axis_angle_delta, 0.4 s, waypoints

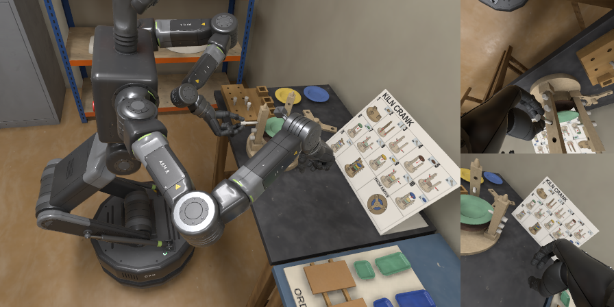R 499 -363 1001, 0 0 -100, 97 26 0, 20, tips 15 29 124, 24 64 126, 6 64 126, -10 41 66, -22 39 59. L 376 -93 949, 99 -10 -1, 3 26 97, 8, tips 15 -35 124, 24 -57 125, 6 -59 125, -10 -43 56, -22 -42 51. Base. Camera 65 -867 1669, 24 64 -73, 96 -24 11

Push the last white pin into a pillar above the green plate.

right position: 0.0 0.0 0.0; gripper: 2.0; thumb: 0.0 0.0 0.0; index: 0.0 0.0 0.0; middle: 0.0 0.0 0.0; ring: 0.0 0.0 0.0; little: 0.0 0.0 0.0
left position: 2.6 -0.2 0.1; rotation: 0.31 0.87 0.38 0.1; gripper: 0.0; thumb: 0.0 -0.7 -0.2; index: -0.1 0.3 -0.1; middle: 0.0 0.4 -0.2; ring: 0.0 0.0 0.0; little: 0.0 0.0 0.0
base: 0.0 0.0 0.0
